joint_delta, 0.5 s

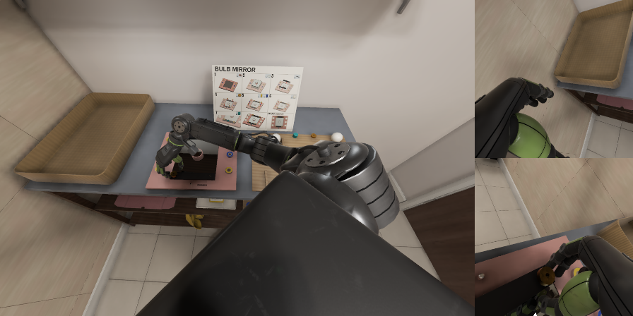R joints 39 25 -39 82 70 -75 -50, 497 -93 45, 0 1 -100, 17 99 1, 35, tips 15 23 124, 25 74 126, 6 72 125, -10 40 66, -22 40 59. L joints 114 62 -73 111 86 -97 48, 442 275 450, 0 0 -100, -100 0 0, 96, tips 15 12 123, 21 -106 124, 4 -106 125, -13 -107 122, -28 -104 102. Torso joints 461. Base. Head -44 55. Camera 74 -48 619, 41 -40 -82, -69 -72 0

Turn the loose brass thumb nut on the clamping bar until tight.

R473500487567468507557497t499500500i499497500m500498499r500500500l500500500 L501502501503502499501500 B500500500 E501500
